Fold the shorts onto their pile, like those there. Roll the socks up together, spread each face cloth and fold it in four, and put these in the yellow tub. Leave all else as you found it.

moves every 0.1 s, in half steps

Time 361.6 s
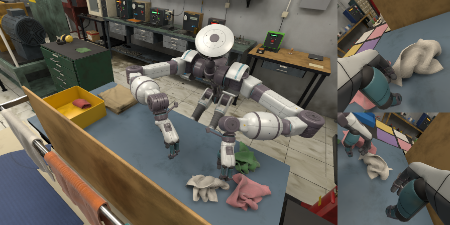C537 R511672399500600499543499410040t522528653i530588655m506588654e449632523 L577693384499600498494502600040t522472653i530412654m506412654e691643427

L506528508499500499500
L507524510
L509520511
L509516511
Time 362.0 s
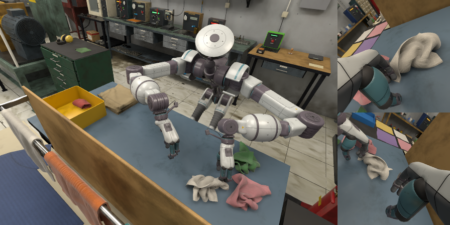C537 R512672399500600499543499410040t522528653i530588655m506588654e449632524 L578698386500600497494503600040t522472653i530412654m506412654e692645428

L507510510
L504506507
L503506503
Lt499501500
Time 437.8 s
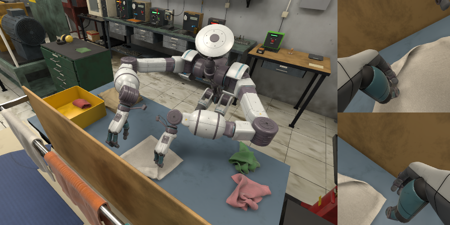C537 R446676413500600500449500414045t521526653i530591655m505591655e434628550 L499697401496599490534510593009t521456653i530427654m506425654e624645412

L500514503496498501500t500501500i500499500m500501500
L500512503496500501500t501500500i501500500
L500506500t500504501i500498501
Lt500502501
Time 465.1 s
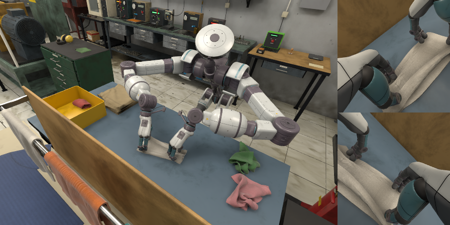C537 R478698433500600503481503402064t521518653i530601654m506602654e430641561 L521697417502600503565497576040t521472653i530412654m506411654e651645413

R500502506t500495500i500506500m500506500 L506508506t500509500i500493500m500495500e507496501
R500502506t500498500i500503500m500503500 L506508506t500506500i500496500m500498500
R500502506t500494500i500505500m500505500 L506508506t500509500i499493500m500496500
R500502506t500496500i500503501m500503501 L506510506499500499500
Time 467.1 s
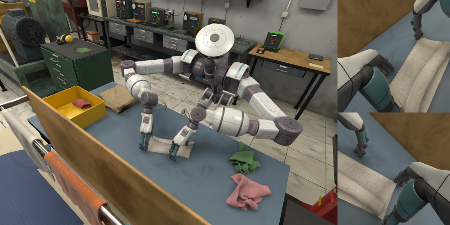C537 R479699439500600500481500402116t521490653i530627655m506626655e429642568 L525698421500600501565499576117t521517651i530379654m506379655e655645414

R499500499 Lt501503499i500495500
Lt501499500
Lt501495501
R500498500t500501500i500499500m500499499 L500500500t501492503i500501500m500501499
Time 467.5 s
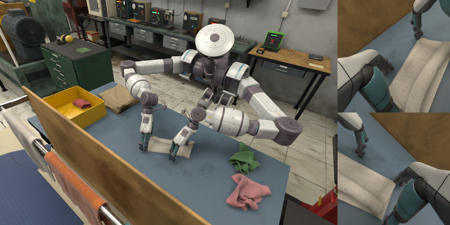C537 R479699439500600500481500402116t521490653i530626655m506627655e429642568 L525699421500600501565499576119t521518650i530374654m506374655e655645414

R500492500t500503501i499500500m500500499e499488501 L500494500t501490503
R500486500t500501500i500501500 L500486500t500489504i500503500m500501500
R500478500t500502500i500498500m500497500 L501478499i500501500m500501500
R500474500t500504500i500496500m500494500 L500476497t500489502i500504501m500503500
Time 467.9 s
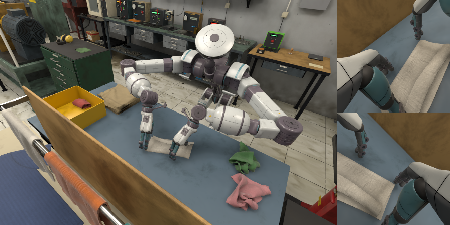C537 R479696439500600500481500402110t521493653i530622656m506624654e429640568 L525695421500600501565499576111t521507654i530377655m506376654e655644414

R500478500t500504500m500494501 L499480499t500498500i500502500m500502500
R500488500t500504500i500501498m500494500 L500488500t500499499i500505500m500505500
R501496499t500504500i500499498m500495500 L501494501t500499499m500505500
R503498497501498499500t500504500i500496498m500495500 L501496501500498500500i500504499m500505500
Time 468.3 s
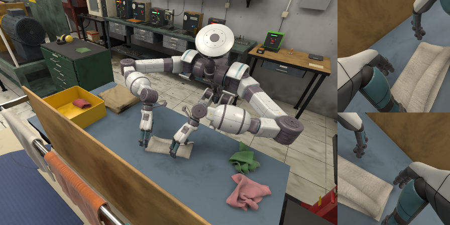C537 R479693439500600500482500402100t521498654i529618656m506618654e429639568 L525693421500600501565500576102t522504653i530382655m506381654e655643414

R506498497503496500500t500504500i500499499m500495500 L501496501t500496500i500504500m500505500e494490500
R507498496t500504500i500497500m500495500 L503496503501496499500t499495500i500505500m500505500
R510498496501496501500t500503500i500495500m500495500 L506498503501494499500i500506500m500505500
R510498496501494499500t500503500m500495500 L506498503501494499500t500496500i500505500m500505500
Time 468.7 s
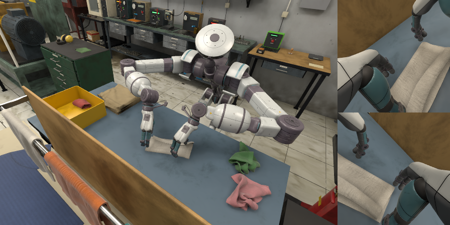C537 R481693438500600501484501401088t521504654i529613655m506611654e429639566 L526692422500600501562499579089t521498653i530389654m506388654e655642414

R510498496501494499500t500503500i500496500m500495500 L506498503501494499500t500496500i500505500m500505500
R508500494501494499500t500505500i500496500m500495500 L504498504501494499500t500494500i500506500m500505500
R511500494503494500500t500503500i500495500m500495500 L504498504501492499500t500496500i500505500m500505500
R513498493503492500500t500505500i500496500m500495500 L507498504501492499500t500495500i500505500m500505500
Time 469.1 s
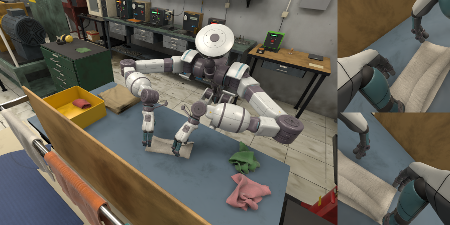C537 R483693437500600503489503401078t521508654i529607655m506604654e429639565 L527692423501600502558497581077t521492653i530396654m506394654e654642414

R514498491501492501500i500495500m500496500 L507498504501492499500i500505500m500505500
R514498491503492500500t500505500i500495500m500495500 L507498504503492497500t500495500i500505500m500505500
R514500491503492500500t500507500i501495500m500495500 L507498504503490497500i500505500m500505500
R513500493503492500500t500509500i501495500m500495500e503492489 L507500504501490499500t500495500i500505500m500505500
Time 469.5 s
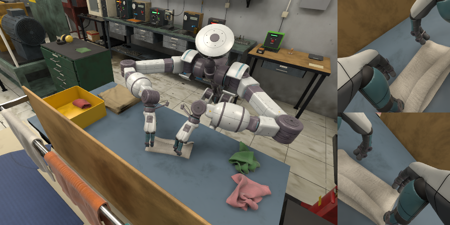C537 R485692436500600505494505400067t521513654i530602655m506599654e430638562 L528691423502600504554495584067t521488653i530401654m506400654e654642413

R514500494503492500500t500509500i500495500m500495500 L507500504501490499500t500493500i500505500m500505500
R515498493503492500500t500504500i500495500m500495500 L507500504501492499500t500490500i500505500m500505500
R514500491503492500500t500503500i500495500m500495500 L507498504503492497500t500491500i500505500m500505500
R513500493501494499500t500503500i500495500m500495500 L507500504504492499500t500496500i500505500m500505500
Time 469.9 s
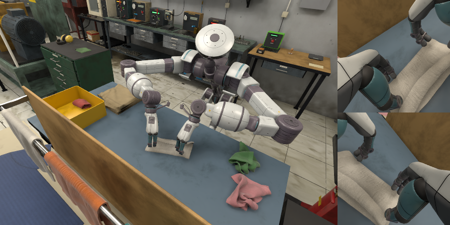C537 R488692434499600507500507400052t522521654i530595655m506592654e431637559 L530691425503600506548493588049t521477653i530409654m506407654e653642413

R511500494501494499500t500504500i500495500m500496500 L506498503503492500500t500497500i500505500m500505500
R511500494503494500500t500504500i500495500m500495500 L506500503501492499500t500496500i500505500m500505500
R511500494503494500500t500505500i500495500m500495500 L506498503501494499500t500496500i500504500m500505500
R511500494503494500500t500505500i500495500m500495500 L506500503501494499500t500495500i500505500m500505500
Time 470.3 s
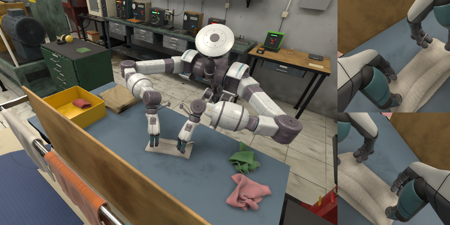C537 R491692433500600508504508400040t522527654i530588655m506585654e432637556 L531691425503600507543492590039t522473653i530414655m506413654e653642413

R508500494t500505500i500495500m500495500 L506500503501494499500t500495500i500505500m500505500
R507500496500496500500t500505500i500495500m500495500 L503500503501496499500t500495500i500505500m500505500
R504500496500496500500t500505500i500495500m500495500 L503500503501498499500t500495500i500505500m500505500
Rt500506500i500495500m500495500 L501500501501498499500t500495500i500505500m500505500
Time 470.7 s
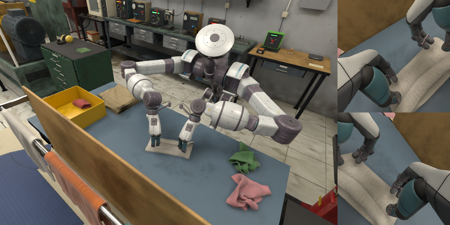C537 R492692432499600509507509401028t522533654i530582655m506579654e432637555 L532691426504600508541491591026t522467654i530421655m506420654e652642413

R501500499t500506500i500494500 Lt500495500m500505500
R503500500501500499500t500506500 Lt500495500m500503500
Rt500506498i500496499m500498499 Lt500495498i500503499
Rt499502500i500499500m500501500 Lt499499500i500501500
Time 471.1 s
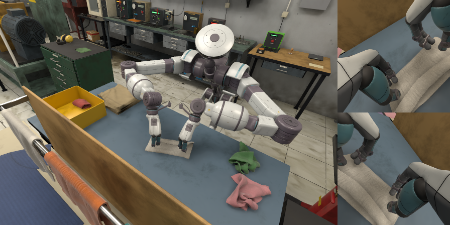C537 R492692432500600509507509401015t522541653i530576654m506576654e433637554 L532691426504600509540490591016t522461653i530425654m506424654e652642413

Rm500500501 Lt500499500
Lt500495499i500502499m500502499
Lt500499500i500499500m499500500
R500506500 L500504500
R500510500i500499500 L500510500m500499501
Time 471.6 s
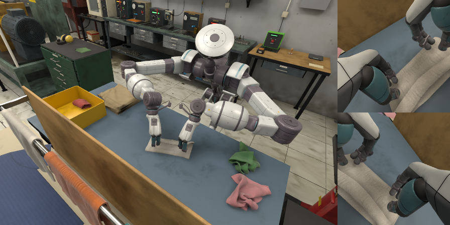C537 R492693432500600509507509401017t521539654i530577655m506576655e433637554 L532691426504600509540491591015t522459653i530424654m505424654e652642413

R500518500 L500518500e500500500
R500522500e500502500 L500522500
R500524500 L500522500
R499518499 L503522500
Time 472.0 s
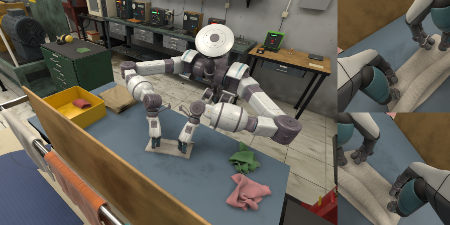C537 R492697432500600509507509401016t521539654i530576655m506576655e433638554 L532695426504600509540490591016t521460653i530424654m506423655e652642413

R500516500 L501516499
R500512500 L500510500
Rm500500499 L500506500
L500506500
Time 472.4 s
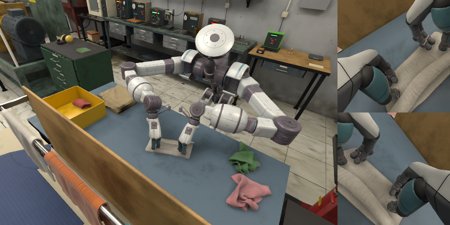C537 R492699432500600509507509401016t521539654i530576655m506576654e433640554 L532697426504600508540491591016t521460653i530424654m506424654e652644413

Ri500501500
Li500500501
hold
R499502499504500501500t500499500i500503500m499502501 L500504500504498499500t500502500i500497501m500497500
R500504497514500503500m499503501 L501506501510498496500i500496500m500496500
R500502497518500501500m500503500 L501506501511500494500
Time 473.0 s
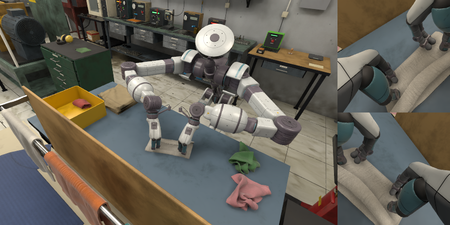C537 R492699433499599513507513401018t521539654i530577654m505577654e433639552 L532697426504599511539488591019t521462653i530423655m506422654e652644413

R500502500t500497499i500505500m500505500 L501506504t500503500i501494500m500495501
R500504506503500500500t500498499i500503500m500503500 L503506506501500499500
R499504510497500500500t500496500i500507501m500506501 L503506508499500501500t500505500i500492500m500493501
R497504509494500500500i500505501 L503508508497500503500t500502500i500494500
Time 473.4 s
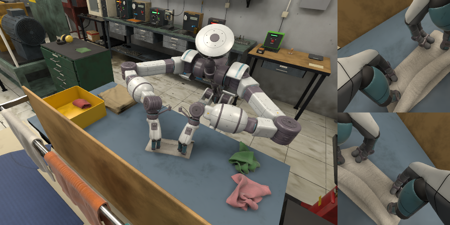C537 R492699433499599517507517402025t521536653i530581654m505581654e434638551 L533697427505599512540486591027t521465653i530418654m506418654e652644413

R499504507t501495500i500508500m500508500 L503508506t500505500i500492500m500492500
R499504507497500500500t501497500i500505500m500505500 L503508506497500500500t500503500i500494501m500494501
R497504506497500500500t500495500i500507500m500507501 L503506506t500505500i500491501m500492501
R497504506496500499500t500497500 L503506506i500493501
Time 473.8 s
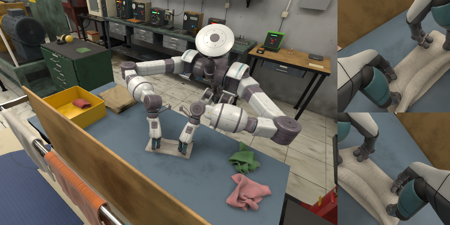C537 R492698435499599514507514401036t521531653i530587654m506587654e433639554 L533697428504599510540489591037t521469653i530412654m506412654e653644413

R499504504t500494500i500508500m501508501 L503508506500500500500t500505500i500491500m500492501
R500504506499500499500t500497500i500505500m501505500 L503508506499500501500i500494500
R499504504t500495500i500507500m501508500 L503508506t500505500i500492500m500492501
R497506506497500500500m500505500 L501508504500500500500
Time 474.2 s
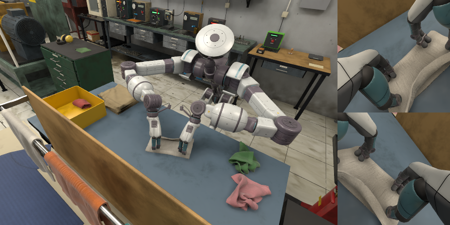C537 R492698436499599512507512401047t521527653i530594654m506594654e432640556 L534697429503600508540491591048t521474653i530405654m506406654e653644413

R497506506t500494500i500507500m500507500 L501508504t501505500i500493500m500492500
R499506507t500496500i500505500 L503508506500500500500
R500504506500500500500t500495500i500506500m499506500 L503508506t500505500i500494500m500492501
R499504504t500496500m499505501 L501506504500500500500t500504500
